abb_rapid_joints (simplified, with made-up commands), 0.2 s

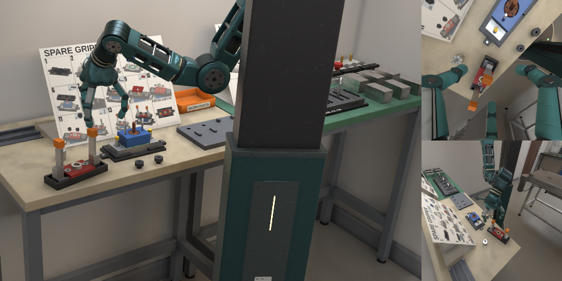R joints -96 20 99 -33 -94 -132, 94 438 165, 0 0 -100, -78 -62 0, 99, tips 0 -58 153, 50 29 153, -50 29 153. Torso joints 836. Base. Camera -1447 372 821, 90 -14 -42, -12 -99 8
MoveAbsJ [-95.9,19.9,98.9,-32.6,-93.7,-132.3], v10, fine, tool0;
g_MoveTo 99.4;
Set_thumb [0.0,-58.4,152.6];
Set_index [49.8,28.8,152.7];
Set_middle [-50.3,29.0,152.7];
Set_torso [835.7];
Set_base [0.0,0.0,0.0];

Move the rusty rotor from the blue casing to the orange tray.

MoveAbsJ [-90.2,14.7,106.5,-31.8,-94.7,-135.2], v300, fine, tool0;
g_MoveTo 99.6;
Set_thumb [0.0,-58.6,152.6];
Set_index [50.1,29.0,152.6];
Set_middle [-50.8,28.9,152.7];
